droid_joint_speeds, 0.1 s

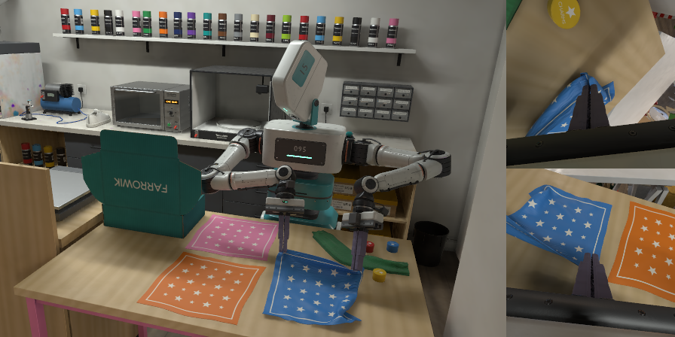R joints 72 15 -76 108 -146 91 71, 536 26 85, 66 14 -74, 21 -98 1, 2. L joints 104 58 -109 115 -121 62 -156, 567 262 83, 60 0 -80, 54 73 41, 2. Torso joints 318. Base. Camera 1704 224 747, -92 -24 -32, -27 96 4

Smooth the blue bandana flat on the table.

[-0.15, -0.01, -0.09, 0.15, 0.03, 0.13, 0.13, 1.00, -0.13, 0.15, -0.18, 0.38, -0.45, -0.02, -0.14, 0.96, 0.000, 0.000, 0.000, 0.00]
